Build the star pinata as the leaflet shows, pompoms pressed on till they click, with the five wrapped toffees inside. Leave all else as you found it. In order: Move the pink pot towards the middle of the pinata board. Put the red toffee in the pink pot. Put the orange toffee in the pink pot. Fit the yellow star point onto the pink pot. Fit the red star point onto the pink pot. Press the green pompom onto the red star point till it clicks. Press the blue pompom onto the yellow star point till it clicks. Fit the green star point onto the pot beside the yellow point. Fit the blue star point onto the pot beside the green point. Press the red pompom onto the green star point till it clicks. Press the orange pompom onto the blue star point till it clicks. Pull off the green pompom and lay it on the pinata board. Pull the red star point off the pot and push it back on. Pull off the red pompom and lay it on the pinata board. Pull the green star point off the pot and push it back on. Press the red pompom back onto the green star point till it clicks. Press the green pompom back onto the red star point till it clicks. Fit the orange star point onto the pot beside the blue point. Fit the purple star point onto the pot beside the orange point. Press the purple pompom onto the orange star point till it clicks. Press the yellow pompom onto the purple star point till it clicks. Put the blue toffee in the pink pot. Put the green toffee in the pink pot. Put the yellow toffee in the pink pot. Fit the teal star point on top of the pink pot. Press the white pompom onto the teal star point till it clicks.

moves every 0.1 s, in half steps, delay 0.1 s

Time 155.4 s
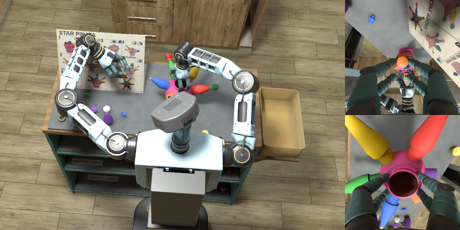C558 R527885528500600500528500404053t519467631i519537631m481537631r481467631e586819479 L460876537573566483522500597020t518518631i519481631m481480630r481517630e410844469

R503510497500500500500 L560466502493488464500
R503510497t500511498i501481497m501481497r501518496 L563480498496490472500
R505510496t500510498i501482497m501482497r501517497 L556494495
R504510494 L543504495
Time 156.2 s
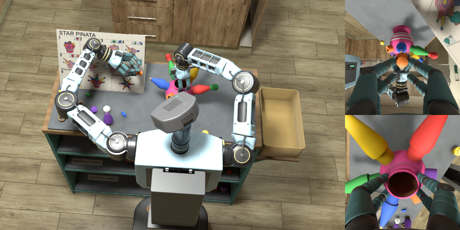C558 R527886528500600501527501404053t519466630i519535631m481535631r481466631e586820480 L474871537587547487515500599021t518518631i519481631m481479630r481518630e410847469

Rt500512498i501483497m501482497r501520496 L501498497500500500500i500503499m500501500r500499500
Lt500498499
L505500496i500504499m500502500r500498500
L512504493i500503500
Ri501483497m501483497r501520496 L522510490499500498500
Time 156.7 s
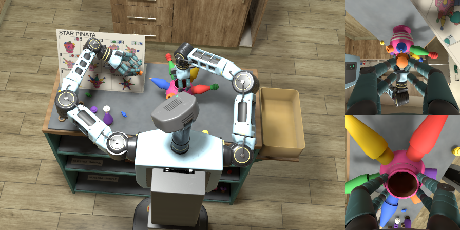C558 R527886528500600501527501404053t519466630i519535631m481535631r481466631e586820480 L475871537587547487515500599020t518518631i519481631m481480630r481517630e410846469

L531516487
Ri501483498m501483498r501520496 L536520487501498496500
L535518490t500499500m500499500r500501500
Ri501483498m501483498r501520496 L529514492i500502499
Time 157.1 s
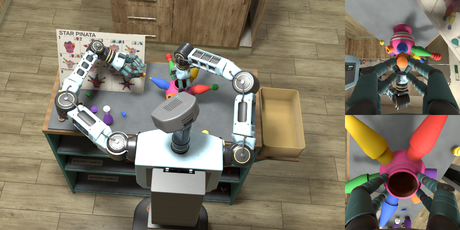C558 R527886528500600501527501404053t519466630i519535631m481535631r481466631e586820480 L479873536588546487515500599020t518518631i519481632m481481630r481516630e409847469

Rt499513498i501483497m501483497r501520495 L521508494
Ri501483497m501483497r501520495 L517506494m500499500r500501500
Ri501483497m501483497r501520495 L513504495
Ri501483497m501483497r501520496 L511504496
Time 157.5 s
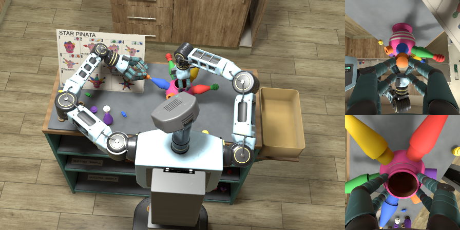C558 R527886528500600501527501404053t519466630i519535631m481535631r481466630e586820480 L483876535588545487514500599022t518518631i519480631m481480630r481517631e409848469

Ri501483497m501483497r501520496 L511504496
Ri501483497m501483497r501520496 L509504497i500504499m500501500r500499500
Ri501483497m501483497r501520496
Ri501483497m501483497r501520496 Li500505499
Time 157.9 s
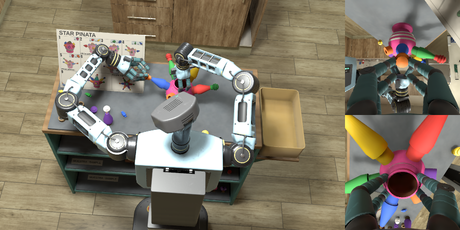C558 R527886528500600501527501404053t519466630i519535631m481535631r481466630e586820480 L484876535588545487514500599022t518518631i519480631m481480631r481518631e409849469

Ri501483497m501483497r501520496 L503498497
Ri501483497m501483497r501520496 Li500504499
Ri501483497m501483497r501520496 Lm500499500
Ri501483497m501483497r501520496 Li500503499r500501500
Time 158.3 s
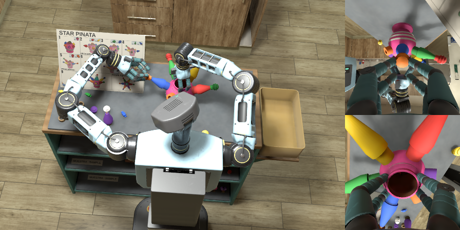C558 R527886528500600501527501404053t519466630i519535631m481535631r481466630e586820480 L484877535588545487514500599022t518519631i519480632m481480630r481517630e409849469

Ri501483497m501483497r501520496
Ri501483497m501483497r501520496
Ri502483497m502483497r501520496
Ri502483497m502483497r501520496 Li500504499m500501500r500499500
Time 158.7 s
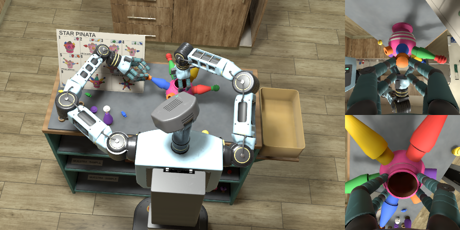C558 R527886528500600501527501404053t519466630i519535631m481535631r481466630e586820480 L484877535588545488514500599022t518519631i519480632m481480631r481518631e409849469

Ri502483497m502483497r501520496 L502498495
Ri502483497m502483497r502520496 Li500505499
Ri502483497m502483497r502520496
Ri502483497m502483497r502520496 Li500504499
Ri502483497m502483497r502520496 Li500503499m500499500r500501500
Ri502483497m502483497r502520496
Ri502483497m502483497r502520496
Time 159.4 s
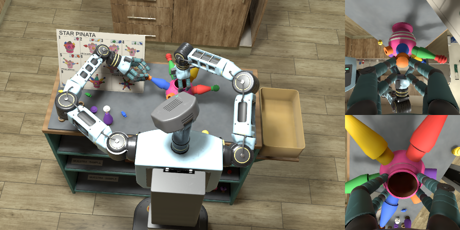C558 R527886528500600501527501404053t519466630i519535631m481535631r481466630e586820480 L484877534588545488514500599022t518519631i519480632m481480631r481517631e409849469

Ri502483497m502483497r502520496 L508500497
Ri502483497m502483497r502520496 L511504496
Ri502483497m502483497r502520496 L515506495i500504499m500501500r500499500
Ri502483497m502483497r502520496 L515506495t500497499
Ri502483498m502483498r502521496 L517504494i500504499
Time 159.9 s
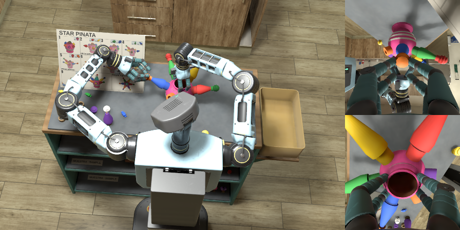C558 R527886528500600501527501404053t519466630i519535631m481535631r481466630e586820480 L485877534588545488514500599022t518519631i519480631m481480631r481517631e409849469

Ri502483498m502483498r502521496 L519506493m500501500r500499500
Ri502483498m502483498r502521496 L521508492i500505499m500501500
Ri502482497m502482497r502521495 L521508492t500496499m500502499r500498499
Ri502482497m502482497r502521495 L521508492i500506499m500503499r500497499
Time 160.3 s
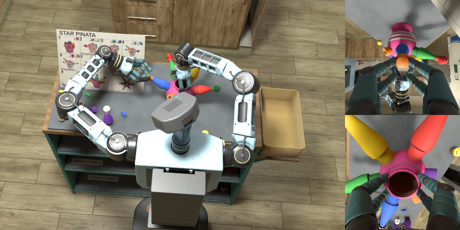C558 R527886528500600500527500404054t519466630i519536631m481536631r481466630e587820480 L487878534588546488514499599022t518519631i519481631m481481630r481516630e410849469

Ri502481497m502482497r502520495 Lt500494499i500507498m500504499r500496499
Ri502481497m502482497r502520495 Lt500493499i500509498m500505499r500495499
Ri502481497m502482497r502520496 Lt500493498r500496499
Ri502481497m502482497r502520496
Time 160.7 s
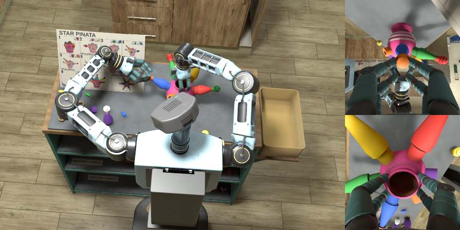C558 R527886528501600500527500404054t519466630i519536631m481536631r481467630e587820480 L487878534588546488514499599021t518519631i519482630m481484630r481513630e410849469

Ri502481497m502482497r502520496 Lm500501500r500500499
Ri502481497m502482497r502520496 Lt500494499i500507499m500499500r500501500
Ri502481497m502482497r502520496
Ri502481497m502481497r502520496 L515506495i500506499m500498500r500502501
Ri502481497m502481497r502520496 L513506495t500495500m500498501r500502501
Ri502481497m502481497r502520496 L511504496i500505500m500498501r500502501
Ri502481497m502481497r502520496 L509504495m500498501r500502501
Ri502481497m502481497r502520496 L507502495m500498500
Ri502481497m502481497r502520496 L505502496t500496499i500504499m500498500r500502500
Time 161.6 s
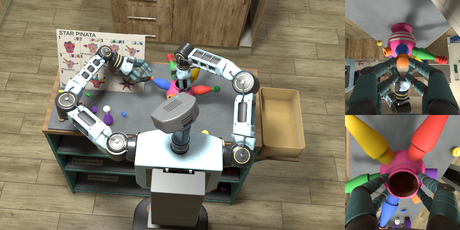C558 R527886528501600500527500404054t519467630i519536631m481536631r481467630e587820480 L487878534588546488514499599022t518519631i519481631m481484630r481513630e410849470

Ri502481497m502481497r502520495 L503502497t500497499m500498500r500502500
Ri502481497m502481497r502520495 L501500497i500503499m500498500r500503500
Ri502481497m502481497r502520496 Lr500502500
Ri502481497m502481497r502520496 Li500504499r500501500
Ri502481497m502481497r502520496 Li500505499r500499500
Ri502481497m502481497r502520496 Lm500501500r500499500
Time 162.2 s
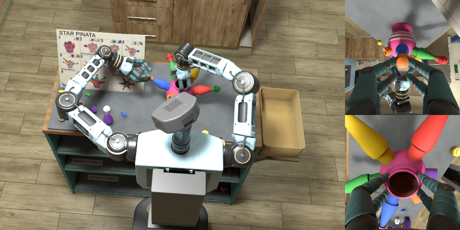C558 R527886528500600500527500404054t519467630i519536631m481536631r481467630e586820480 L487877534588545488514500599022t518519631i519481631m481481630r481516630e410849469

Ri502481497m502481497r502520495
Ri502481497m502481497r502520495
R497512497t499509499i502486498m502486498r502515497 Li500504499
R499510496t500503500i501495500m501495500r501505500 L501500497t500499500i500501500
R499506496t500499500i500501500m500501500r500499500 Lt500501500i500499500m500498500r500501500
Rt500497500i500503500m500503500r500497500 Lt500504500i500497500m500496500r500504500
Rt500495500i500505500m500505500r500495500 Lt500505500i500495500m500494500r500506500
R501502497t500489500i500509500m500510500r500488500 L501498497t500518500i500482500m500483501r500519501
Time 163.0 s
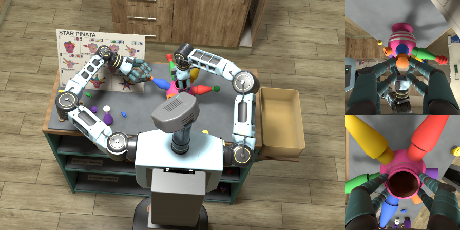C558 R527886528500600500527500404059t519464630i519540631m481538631r481465630e586820480 L486878534588545487514500599026t518522631i519479631m481480630r481517630e410849469

Rt500490501i500509500m500507500r500490501 Lt500521500i500477500m500479501r500524501
Rt500494501i500504500m500504500 Li500482500
R503498497 Lm500489500
R503488497i500498500 Lt500502500
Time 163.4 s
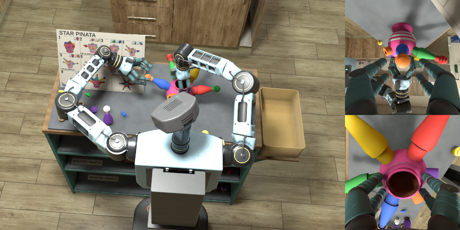C558 R527886528500600500528500404077t519454631i519547631m481545631r481455631e587820480 L486877534588545488514500599067t518542631i519459631m481461631r481539631e409849469

R503476497 L499498498i500499500
R505458496501502502500 L491494499
R511446496499502504500 L483488500r500501500
R525446493498506513500 L473482501
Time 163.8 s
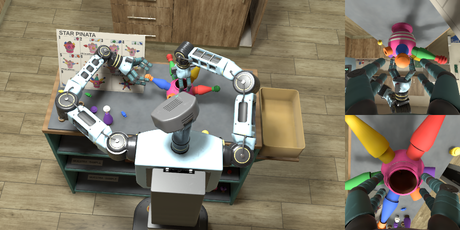C558 R527883528500600500527500404075t519454631i519546631m481545631r481454631e587819479 L486877534588545487514500599069t518543631i519457631m481458631r481542631e409849469

R543454489495512521500 L471476502
R558466485495518532500 L491474499501500504500
R567476484495520538500e608504469 L521476494500502506500
R570484483496522542500 L562478488502502516500
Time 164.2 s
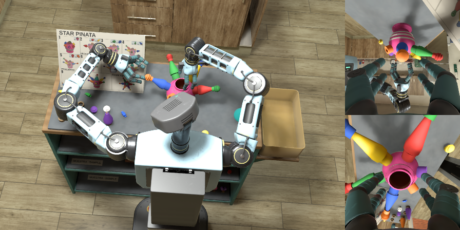C558 R533875526487599499520502402075t519454631i519545631m481545631r481454631e596817476 L482874535588546488514499599069t518543631i519457631m481458631r481542631e409848468

R572488482497522544500 L592480484503500525500e527464526
R572490480497522544500 L617482481505500532500e542452538
R572492480499522543500 L632484477505500537500e554444544
R572494480501522542500 L640486475505500538500e572438552
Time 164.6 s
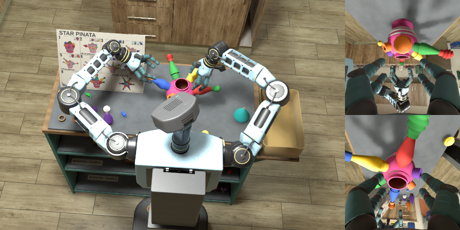C558 R544873523463593501507504400075t519454631i519545631m481545631r481454631e616820469 L496871532581558488515500599069t518543631i519457631m481458631r481542631e412843472

R572498480503522544500 L642488474506500540500
R572498480503522544500 L644490473508500540500
R571500478506522545500 L642496476508500540500
R572500480507522542500 L642502476507500538500
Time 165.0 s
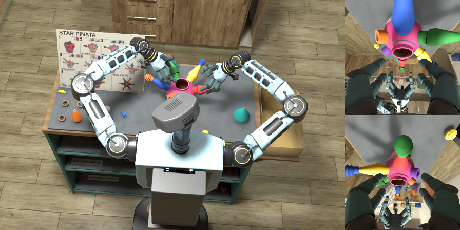C558 R556872521442581509493506400075t519454631i519545631m481545631r481454631e633828457 L519870529565575490515500599069t518543631i519457631m481458631r481542631e426833480

R571500478509522543500 L636510476505500537500
R570500481509520543500 L618522478504500528500
R569502479511520543500 L593530481503498520500
R566502482512520540500 L559534487
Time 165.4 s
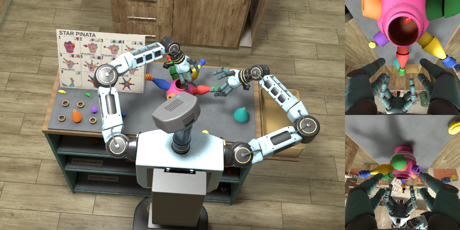C558 R567872518425563521479507403075t519454631i519545631m481545631r481454631e645840442 L541872525549587491516501599069t518543631i519457631m481458631r481542631e448824487

R562504482514520538500 L531530493e536500506
R556506484512516532500 L511520496502500499500
R548508487511512526500
R534510494508508516500
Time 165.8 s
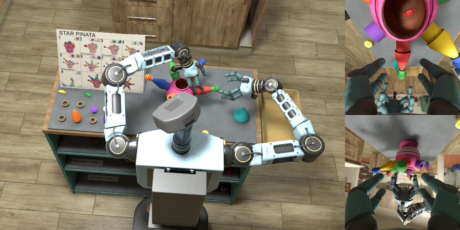C558 R578872516417544533467509406075t519454631i519545631m481545631r481454631e649850426 L547877524546588493515501599069t518543631i519457631m481458631r481542631e456824488

R515514501
R496514506501502504500
R483512506
R484508504
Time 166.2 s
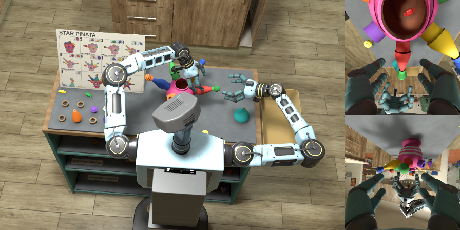C558 R581874516415538537464509407075t519454631i519545631m481545631r481454631e650853422 L547877524546588493515500599069t518543631i519457631m481458631r481542631e456823488

hold
hold
hold
hold
hold
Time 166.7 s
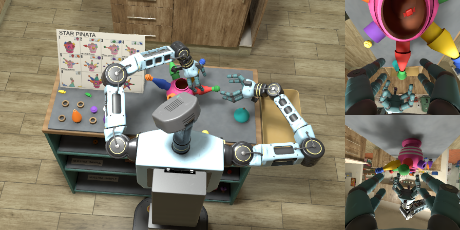C558 R579875517415538537464509407075t519454631i519545631m481545631r481454631e650853423 L547877524546588493515500599069t518543631i519457631m481458631r481542631e456823488

R494498500
R491498499 L494500500
R491498499
hold
L497498497
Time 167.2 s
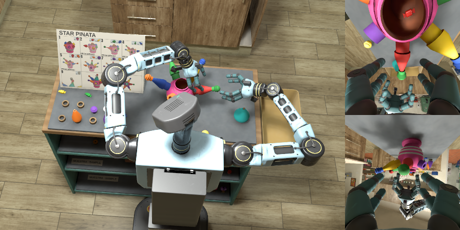C558 R578875517415538537464509407075t519454631i519545631m481545631r481454631e650852424 L547877525546588493515500599069t518543631i519457631m481458631r481542631e456824488

hold
hold
R487502500
R478506504500502500500
R465512509
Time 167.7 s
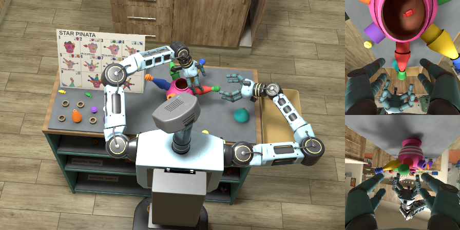C558 R578875517415538537464509407075t519454631i519545631m481545631r481454631e650852424 L547877524546588493515500599069t518543631i519457631m481458631r481542631e456824488

R457516511500504500500
R457516511
R465514509
R474510505502502499500
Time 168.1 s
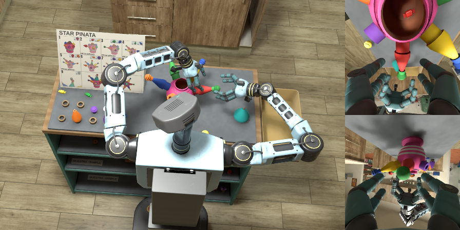C558 R571878519416538538462509408075t519454631i519545631m481545631r481454631e649851428 L547877525546588493515500599069t518543631i519457631m481458631r481542631e456824488

R482506502
hold
hold
hold
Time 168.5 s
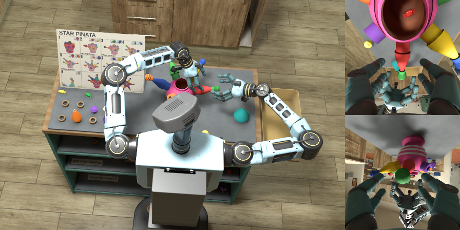C558 R569879520416538539462510408075t519454631i519545631m481545631r481454631e649851430 L547877524546588493515500599069t518543631i519457631m481458631r481542631e456823488

hold
R497498499t500511500i500488500m500488500r500512500 L501506497t500496500i500505500m500505500r500495500
R496500499 L505514496
Rt500511500i500488500m500488500r500511500 L511522496t500496500i500505500m500505500r500495500
Rt500512500i500488500m500488500r500512500 L515528495t500495500i500505500m500505500r500495500
Rt500512500i500488500m500488500r500512500 L515530495t500495500i500505500m500504500r500496500
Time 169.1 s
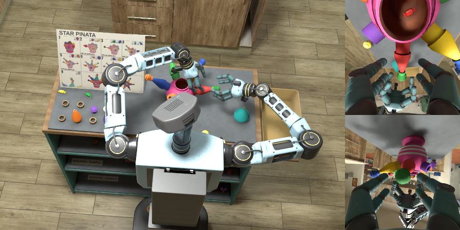C558 R568879520416538539462510408054t519465631i519535631m481535631r481464631e649851431 L548879524546588493515500599061t518539631i519461631m481462631r481538631e457824489

Rt500512500i500488500m500488500r500512500 L517532494i500506500m500506500r500494500
Rt500503499i500496499m500496499r500504499 L515530495t500499500i500501500m500501500r500499500
Rt500507498i500489497m500489497r500511497 L515530495t500499500i500501500m500501500r500499500
Rt500503499i500496499m500496499r500504499 L513526495
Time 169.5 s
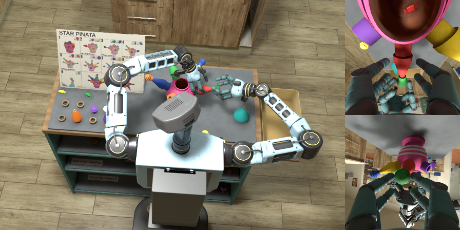C558 R568879520416538539462510408030t519477631i519524631m481523631r481476631e649851431 L551884524546588493515500599052t518535631i519466631m481466631r481534631e459826490

Rt500507499i500490498m500491498r500510498 L511522496
Rt500507498i500490497m500493498r500508498 L507516495
Rt500508498i500488497m500492498r500508498 L503510497
Rt500509498i500486496m500493498r500507498
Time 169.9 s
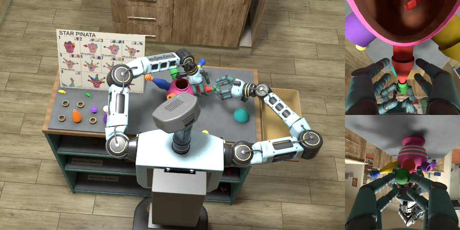C558 R568879520416538539462510408026t519479631i519521631m481516629r481484629e649851431 L553888523546588493515500599052t518534631i519466631m481466631r481534631e461828491

Rt500510497i500485495m500493498r500506498
Rt500511497i500484495m500494498r500506498
Rt500509498i500487496m500499500r500501500
Rt500507498i500490497m500503501r500497501
